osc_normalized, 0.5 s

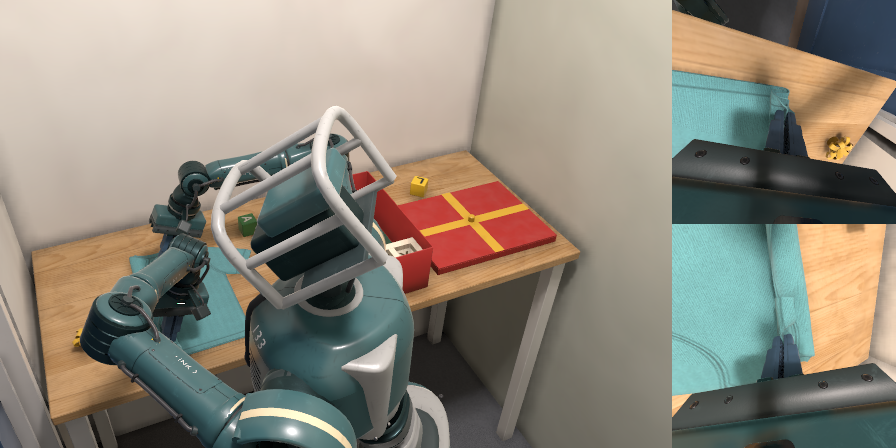R 463 -369 57, 36 23 -91, 76 49 42, 3. L 379 -156 36, 26 16 -95, 80 53 30, 4. Base. Camera -77 695 1033, 11 -78 -61, -99 -15 2

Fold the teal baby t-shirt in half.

[-0.058, -0.040, -0.147, 0.053, -0.072, -0.001, 1.00, -0.022, -0.015, -0.047, 0.077, -0.028, -0.111, 0.89, 0.000, 0.000, 0.000]
